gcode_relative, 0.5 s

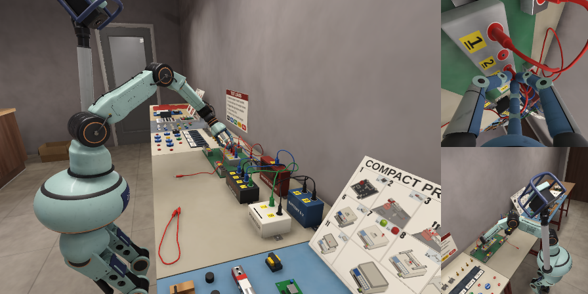R 609 207 80, 46 -46 -76, 55 -52 65, 6, tips 0 -14 147, 8 6 147, -9 6 147. Base. Camera 236 -956 499, 25 91 -33, 96 -27 -1

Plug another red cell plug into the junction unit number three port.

G91 G1 X-0.7 Y0.7 Z-14.2 A0.6 B0.8 C0.0 S0.0
M100 (middle) 0.5 -1.1 -0.1
